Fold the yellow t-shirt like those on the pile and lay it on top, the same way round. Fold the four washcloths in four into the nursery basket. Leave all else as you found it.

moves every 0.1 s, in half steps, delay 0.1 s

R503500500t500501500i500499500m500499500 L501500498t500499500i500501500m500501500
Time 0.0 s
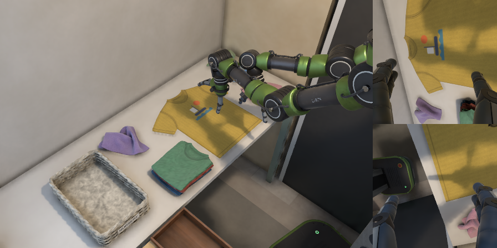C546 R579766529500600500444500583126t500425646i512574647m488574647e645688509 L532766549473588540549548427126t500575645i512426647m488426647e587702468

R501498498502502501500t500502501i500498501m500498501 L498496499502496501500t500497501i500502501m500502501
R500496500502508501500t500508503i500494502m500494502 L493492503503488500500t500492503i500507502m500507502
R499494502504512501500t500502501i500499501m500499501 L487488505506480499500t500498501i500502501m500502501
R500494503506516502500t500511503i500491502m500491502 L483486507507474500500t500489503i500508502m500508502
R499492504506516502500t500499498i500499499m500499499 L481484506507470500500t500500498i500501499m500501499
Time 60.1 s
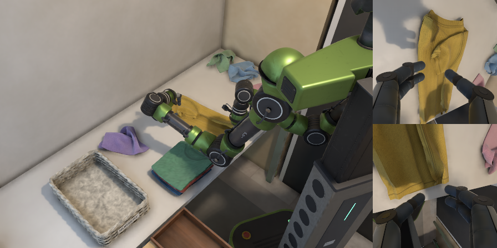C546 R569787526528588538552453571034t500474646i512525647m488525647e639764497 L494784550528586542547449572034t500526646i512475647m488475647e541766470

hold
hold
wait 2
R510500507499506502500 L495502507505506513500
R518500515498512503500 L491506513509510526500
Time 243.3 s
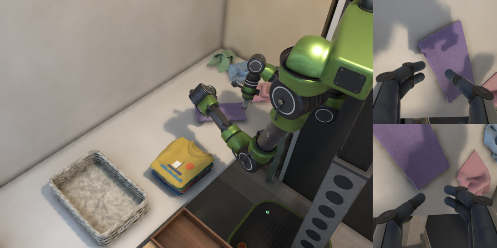C546 R578780559510593535540464584032t500475646i512524647m488524647e651751515 L532787551508596526545473585034t500526646i512475647m488475647e568748450

R532486527485540511500 L525498520488548511500
R534486529486540512500 L527498521488548511500
R534486529486540512500 L527498521489548512500
R535488530486540512500 L528498522490550510500
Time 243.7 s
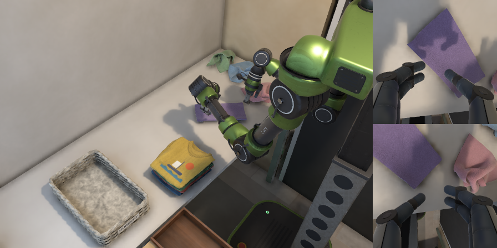C546 R583778563511596525559474576032t500475646i512524647m488524647e652751515 L535787554508598518567482572034t500526646i512475647m488474647e564746457

R535488530486540512500 L529498521490550510500
R535490530488540511500 L527498521489548509500
R534490529488538511500 L527498521489546509500t500501500i500499500
R534490529489536509500 L525500520491544509500
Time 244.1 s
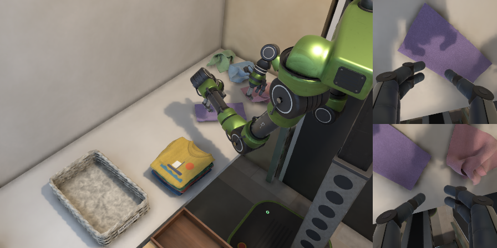C546 R588776568509598516575483564032t500475646i512524647m488524647e653751514 L539787558506599511584489553034t500526646i512475647m488474647e562742465

R533490526489534509500 L528500520491544509500
R532492525489534509500 L526500518493542507500
R530492523490532510500 L523498519493538507500
R528494522491530509500 L522498518493534507500
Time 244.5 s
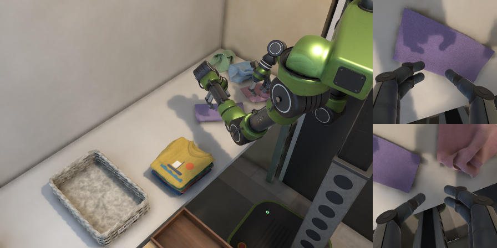C546 R593775572506600508586491550032t500475646i512524647m488524647e653751513 L543787561503600505594495533035t500527646i512474647m488474647e561738473

R527494521493526507500 L520498517494532505500
R523496519493524507500 L520498514495528507500
R522496518494520505500 L516500512497526505500
R520496514495518504500 L515500510497522505500
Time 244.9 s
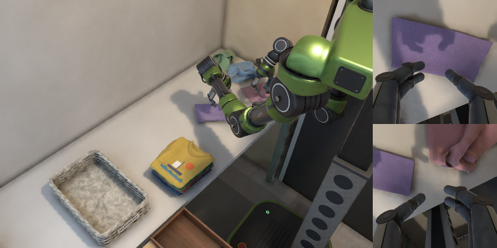C546 R596774575502600503593497537032t500475646i512524647m488524647e653751512 L546786563501600502598499517035t500527646i512474647m488474647e561735479

R515496510495514504500 L511500508498518503500
R511498508498510503500 L509500504498512503500
R508498506499508502500 L506500502499508502500
L504500501
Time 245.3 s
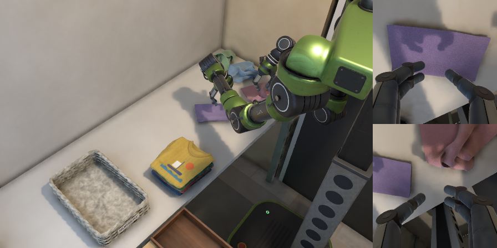C546 R599774577500600500595500530032t500475646i512524647m488524647e653751512 L548786565499600500600501508035t500527646i512474647m488474647e561733482

hold
hold
hold
L501504498t500501500i500499500m500499500
L502510501m500498500
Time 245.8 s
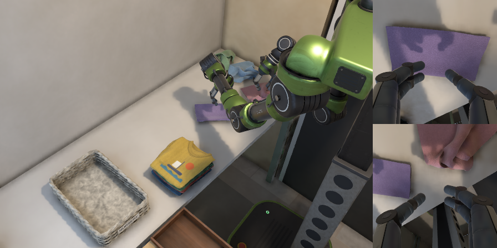C546 R599774577500600500596500529032t500475646i512524647m488524647e653751512 L548786565498600500600502507035t500527646i512474647m488474647e561732483

L500520503t500501500
L501528506t500502500i500498500
L501536506
L501542508m500499500
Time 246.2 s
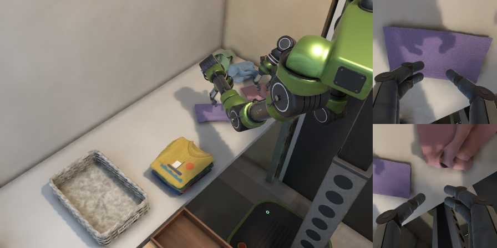C546 R599774577500600500596500529032t500475646i512524647m488524647e653751512 L548789566499600500600501507038t500528646i512473647m488473647e561732484

L501544508
L501546508t500501500i500499500m500499500
L501542506m500499500
L502538504
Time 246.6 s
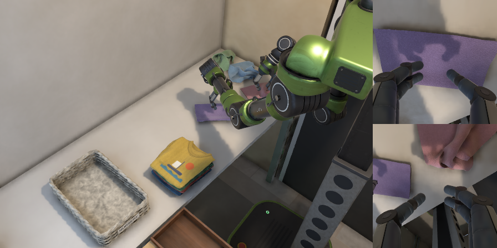C546 R599774577500600500596500529032t500475646i512524647m488524647e653751512 L548796567498600500600502507041t500530646i512472647m488472647e561731485

L502530501
L502524501
L501522498
L500520500
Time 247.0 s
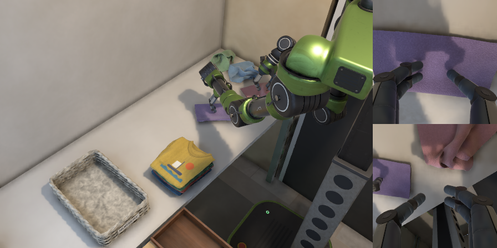C546 R599774577500600500596500529032t500475646i512524647m488524647e653751512 L548801568498600500600502507041t500530646i512471647m488471647e560729487

L501518498
L501516498
L501512498
L500510497
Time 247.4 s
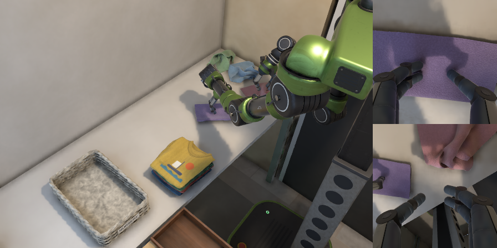C546 R599774577500600500596500529032t500475646i512524647m488524647e653751512 L548803568499600500600501507041t500530646i512471647m488471647e560729488

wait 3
Lt500499500m500501500
Lt500495499i500503500m500503500
Lt500492498i500505499m500506499
Lt500491498i500506499m500506499
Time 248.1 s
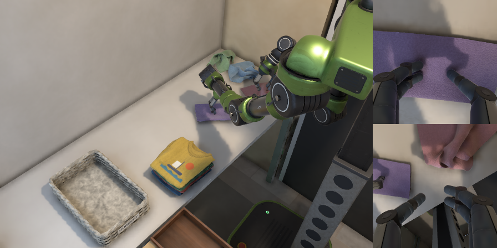C546 R599774577500600500596500529032t500475646i512524647m488524647e653751512 L548804568499600500600501507039t500528645i512472646m488473647e560728488

Lt500492498i500507498m500507498
L502504497t500494499i500506499m500506499
Lm500505499
hold
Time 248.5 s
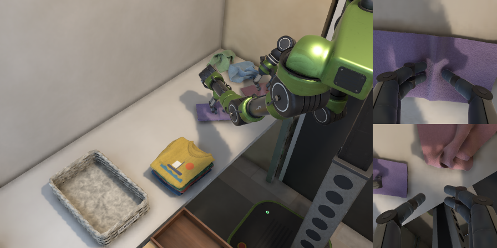C546 R599774577500600500596500529032t500475646i512524647m488524647e653751512 L548804568498600500600502507024t500520643i512479645m488479645e560729488

Lt500497500i500503500m500503500
hold
Lt500496500i500504500m500504500
Lt500494498i500505499m500506499
Lt500493498i500506499m500507499
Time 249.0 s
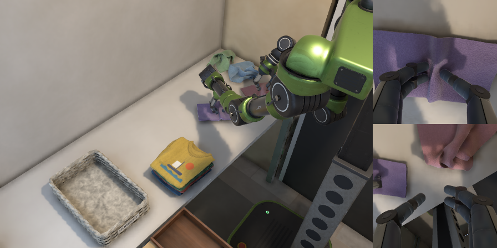C546 R599774577500600500596500529032t500475646i512524647m488524647e653751512 L548804568498600500600502507017t500516643i512482645m488482645e560729488

Lt500493498i500506499m500506499
Lt500493498i500507499m500506499
Lm500506498
Lt500493498i500508498m500508498
Lt500493498
Lt500490496i500509497m500510497
Lt500486494i500511496m500513495
Lt500484492i500513495m500515494
Lt500481491i500515494m500517493
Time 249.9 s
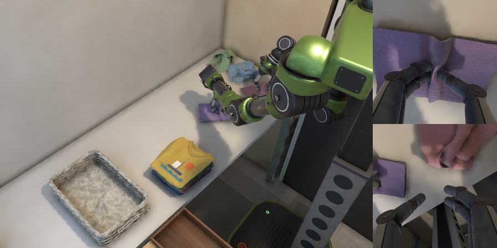C546 R599774577500600500596500529032t500475646i512524647m488524647e653751512 L548804568498600500600502507007t500511642i512488645m488487645e560729488

Lt500479489i500518493m500519492
Lt500477487i500519491m500521490
Lt500477487i500520491m500522490
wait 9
L502498497
L501490496
L500476497498496499500
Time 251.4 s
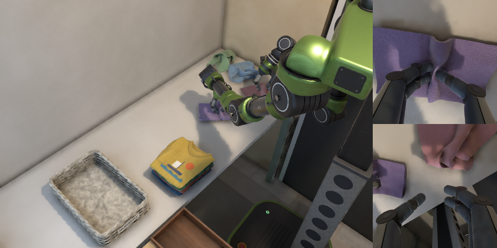C546 R599774577500600500596500529032t500475646i512524647m488524647e653751512 L548804568498600500600502507004t500510642i512489645m488488645e560729488

L498462496498494499500
L497448498500492500500
L498436496500490500500
L495428497501488498500
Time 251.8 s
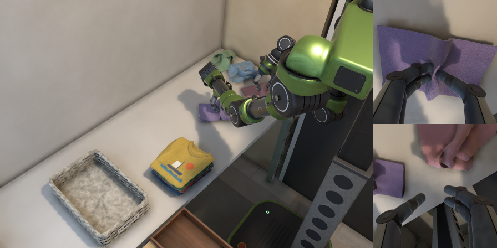C546 R599774578500600500596500529032t500475646i512524647m488524647e653751512 L548799568499600499600501509004t500510642i512489645m488488645e560730486

L495422497500486497500
L493422495500486497500t500477487
L493424495500484497500
L492430494501484498500
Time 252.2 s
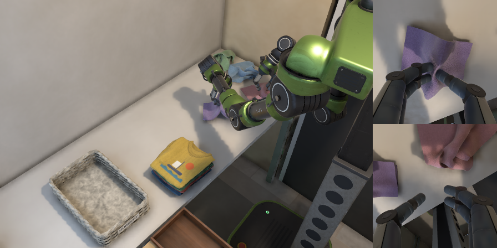C546 R599774577500600500596500529032t500475646i512524647m488524647e653751512 L547788568499600500599501516004t500510642i512489645m488488645e560731484

L490436493501482498500
L487444491500482500500
L482450487501480498500i500520490m500522489
L472454480501476498500
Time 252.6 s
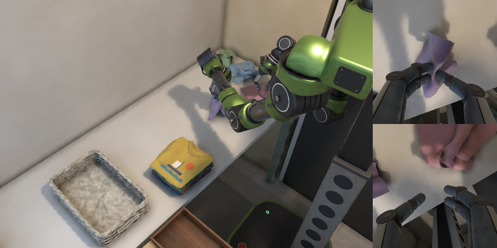C546 R599774577500600500596500529032t500475646i512524647m488524647e653751512 L545778567500600500597500525003t500509642i512489645m488488645e560732483

L464456472501474498500
L452456464501470498500
L442458457501466498500
L434458451501462498500
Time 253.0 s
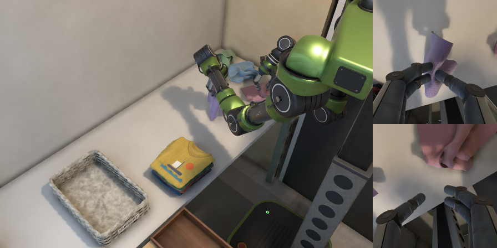C546 R599774577500600500596500529032t500475646i512524647m488524647e653751512 L540771564501600501593499537003t500509642i512489645m488488645e558734480

L427462444500460497500
L422462440500460497500
L417464437501458498500
L412466433501458498500
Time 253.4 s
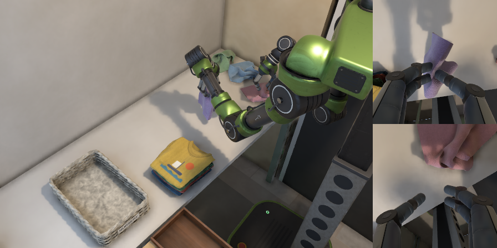C546 R599774577500600500596500529032t500475646i512524647m488524647e653751512 L530765556502600502584497555003t500509642i512489645m488488645e555736474

L411468432501456498500
L409470431501456498500
L409474431501456498500
L411478432501458498500
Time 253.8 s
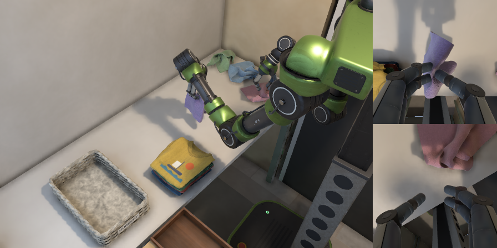C546 R599774577500600500596500529032t500475646i512524647m488524647e653751512 L516760546503600503569496572002t500509642i512489645m488489645e551738469

L412480433501460498500
L414484435501462498500
L414486435503462500500t500478487
L411486435503462500500
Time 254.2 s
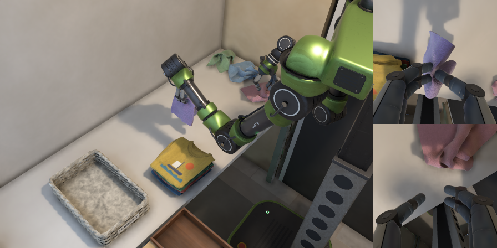C546 R599774577500600500596500529032t500475646i512524647m488524647e653751512 L503757536503600504552494585002t500508642i512490645m488489645e547738464

L411486432503460500500
L407486430503460500500
L406488429503458500500
L402490427504458501500
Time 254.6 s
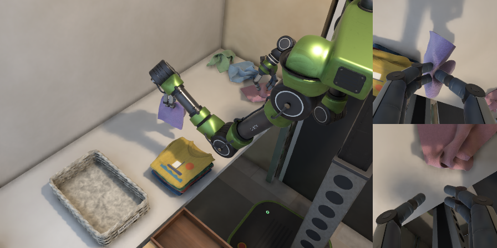C546 R599774577500600500596500529032t500475646i512524647m488524647e653751512 L489755526503600507534493594001t500508642i512490645m488489645e543738459

L402490427504458501500
L401490425504458501500t500478487
L401490425504458501500
L404492425504458501500
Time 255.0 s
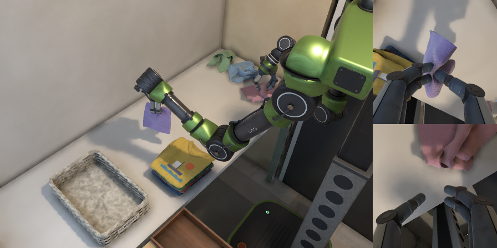C546 R599774577500600500596500529032t500475646i512524647m488524647e653751512 L474753516501600509512491599001t500508642i512490645m488490645e538737455

L404492425504458501500
L406494424504460501500
L408496426504462501500
L411496428504464501500
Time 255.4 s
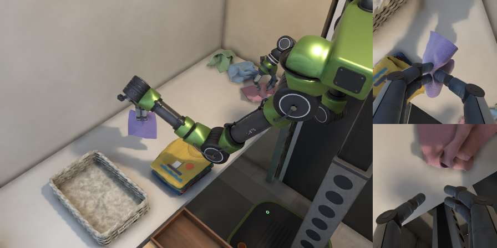C546 R599774577500600500596500529032t500475646i512524647m488524647e653751512 L459752505499599512491488599001t500508641i512490644m488490645e533735450

L415496430503466502500
L417498430503468502500
L420500429503468502500
L418502425503468502500
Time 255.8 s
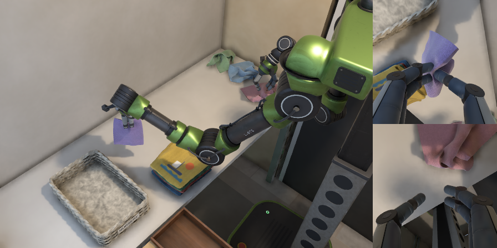C546 R599774577500600500596500529032t500475646i512524647m488524647e653751512 L445751494497599514473486595000t500508641i512490644m488490645e527733446

L415506423505468503500m500520490
L414506420504468505500
L414510420504466505500
L414510420502466504500m500520490
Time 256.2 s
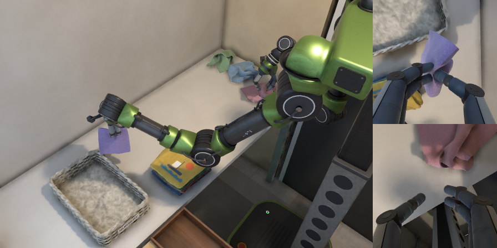C546 R599774577500600500596500529032t500475646i512524647m488524647e653751512 L432752483494599515458484589000t500507641i512490644m488490645e522730442

L414510420503468502500
L418510422503468502500
L422510426503470502500
L430510433502472504500
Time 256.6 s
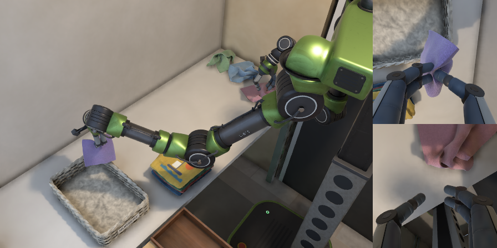C546 R599774577500600500596500529032t500475646i512524647m488524647e653751512 L419754471490598515444482581000t500507641i512490644m488490645e517726438

L438510439502476504500
L445508446502478504500
L455508453502482504500
L464506465502486504500
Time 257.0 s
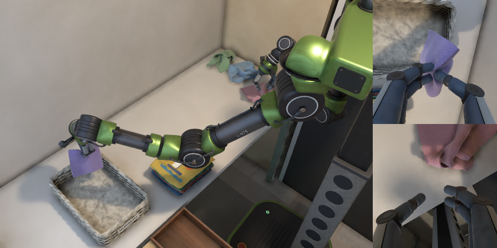C546 R599774577500600500596500529032t500475646i512524647m488524647e653751512 L408756461487598515433480572000t500507641i512491644m488490645e512721435

L476504476500490503500
hold
L496500492
hold
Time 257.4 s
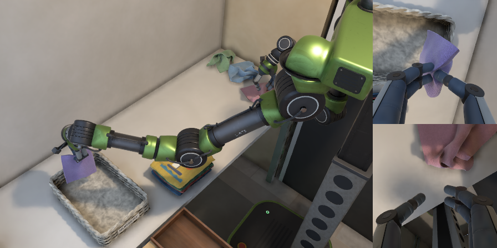C546 R599774577500600500596500529032t500475646i512524647m488524647e653751512 L403756457485598515429479568000t500507641i512491644m488490645e509718433

hold
hold
hold
hold
